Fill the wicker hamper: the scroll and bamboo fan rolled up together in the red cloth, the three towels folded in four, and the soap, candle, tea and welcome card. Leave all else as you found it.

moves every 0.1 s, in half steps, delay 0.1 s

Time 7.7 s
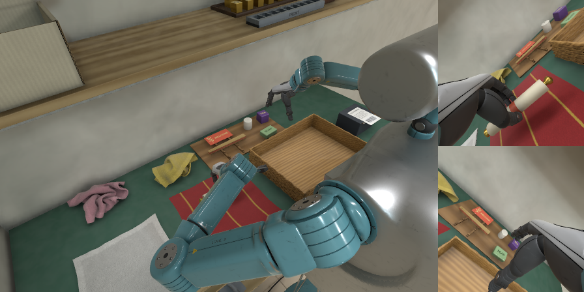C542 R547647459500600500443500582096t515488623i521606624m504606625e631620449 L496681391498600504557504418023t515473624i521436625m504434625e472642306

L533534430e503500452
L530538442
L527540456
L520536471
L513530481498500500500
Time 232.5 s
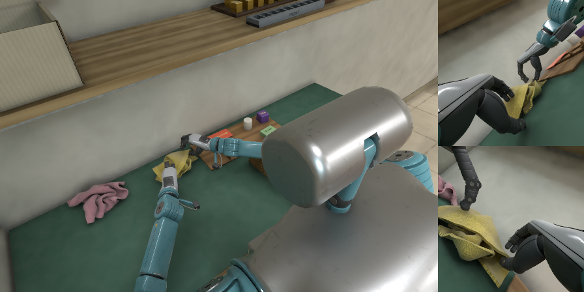C542 R455690454440574529433433532016t516532623i521561624m504565624e565657405 L445691417485574565516567428053t515487624i521419625m504419625e449675295

R504502498t500501501i500498501
R504502498t500503500i500497500m500496500
R504502498t500505500i500494500m500496501
R504500498m500496500
R504500498t500504500i500494500m500495500
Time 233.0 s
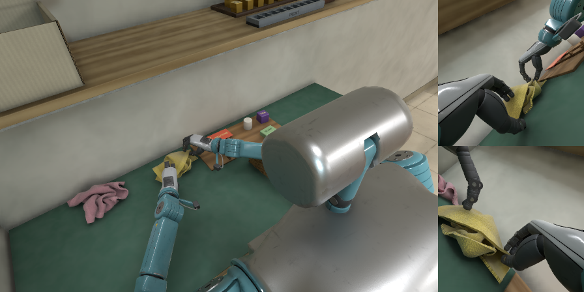C542 R456690454440574529433433532008t516535624i521557626m504559625e566658405 L445691417485574565516567428053t515487624i521419625m504419625e449675295

Rt500505500i500494499m500494500
Ri500493499
Rt499506500m500495500
Rt499507499i500494498m500494499
Rt500505499i500496499m500496500
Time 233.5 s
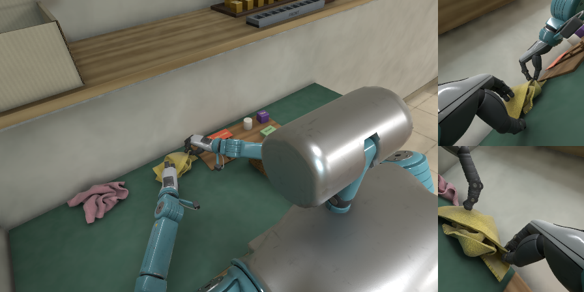C542 R456690453440574529433433532000t515537626i521552626m504552626e567658405 L445691417485574565516567428053t515487624i521419625m504419625e449675295

Rt501514496i499491497m500497498
Rt502522492i498487494m501494496
Rt502526490i497484493m501493496
Rm501492496
hold
Ri494487494
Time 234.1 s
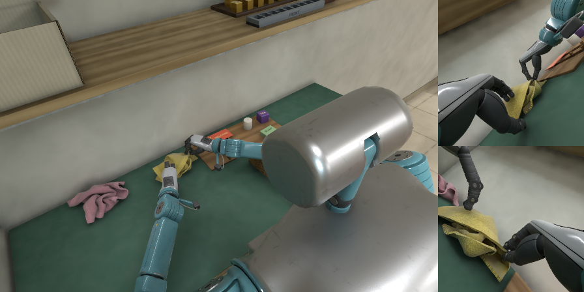C542 R456690453440574529433433532000t515539625i526548625m505551626e567658405 L445691417485574565516567428053t515487624i521419625m504419625e449675295

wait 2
R502498500
R504494500
R506490498
R508486497
R510482495
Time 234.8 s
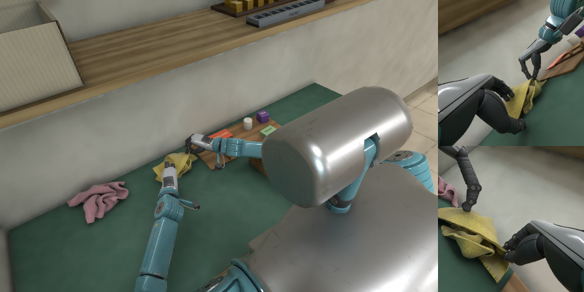C542 R457688453440574529433433532000t515539625i526548625m505551626e569658406 L445691417485574565516567428053t515487624i521419625m504419625e449675295

R512480495
R512482495
R514482493
R513484491
R515486491
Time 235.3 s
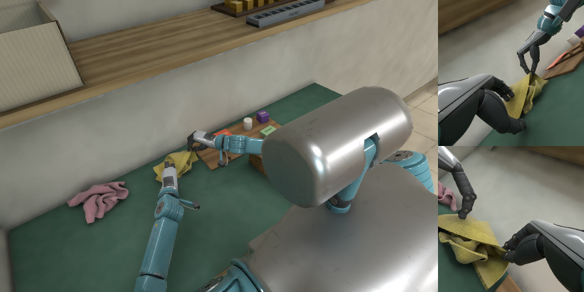C542 R461683451440574529433433532000t515539625i526548625m505551626e575657409 L445691417485574565516567428053t515487624i521419625m504419625e449675295

R515488491
R517488491
R515490489
R513492491
R508494493
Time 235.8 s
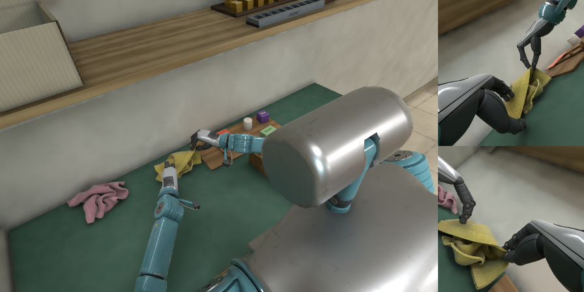C542 R464681449440574529433433532000t515539625i526548625m505551626e579658410 L445691417485574565516567428053t515487624i521419625m504419625e449675295

R506496496
hold
hold
hold
hold
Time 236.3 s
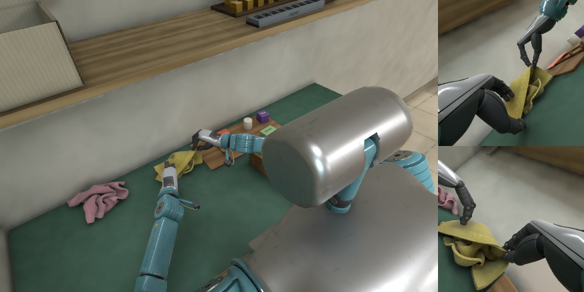C542 R465680448440574529433433532000t515539625i526548625m505551626e581658410 L445691417485574565516567428053t515487624i521419625m504419625e449675295

hold
hold
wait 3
R502498498 L500498498
R504494494
R507492491e510494505 L502498494
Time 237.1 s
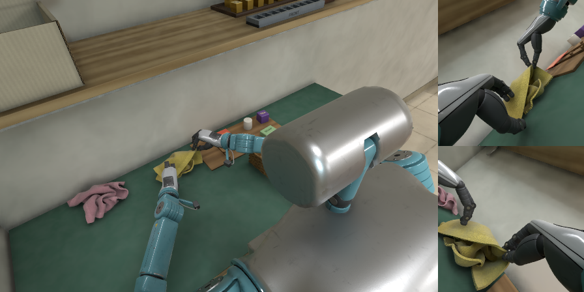C542 R466679448440574529433433532000t515539625i526548625m505551626e582658411 L445690416485574565516567428053t515487624i521419625m504419625e449675295

R509490487 L501496492
R511486483 L501494490
R513484481 L501494490
R513484479 L501494488
R513484479 L501492486
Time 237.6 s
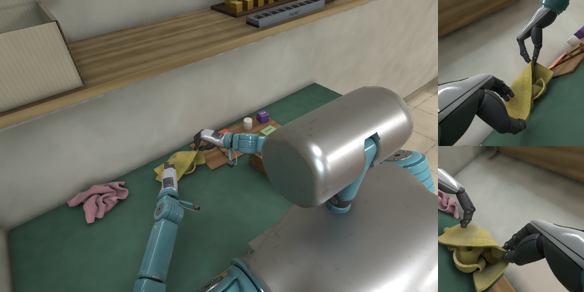C542 R469676443440574529433433532000t515539625i526548625m505551626e586657412 L445689414485574565516567427053t515487624i521419625m504419625e449675293

R511484479 L499494486
R511482479 L499494486
R511482481 L501494484
R511482481 L501494484
R511484477 L499496484
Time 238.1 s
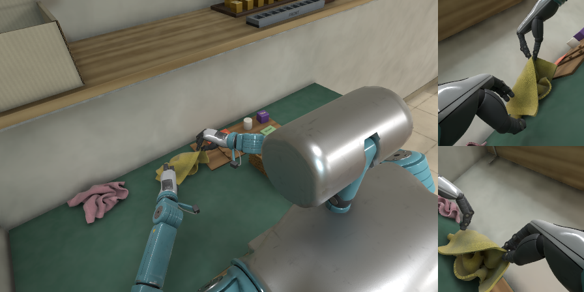C542 R472671438440574529433433532000t515539625i526548625m505551626e590657412 L446687410485574565516567428053t515487624i521419625m504419625e447674289

R511484477 L499496482
R509482479 L499496480
R509482479 L499496480
R507486482 L497498482
R505488484 L499496484
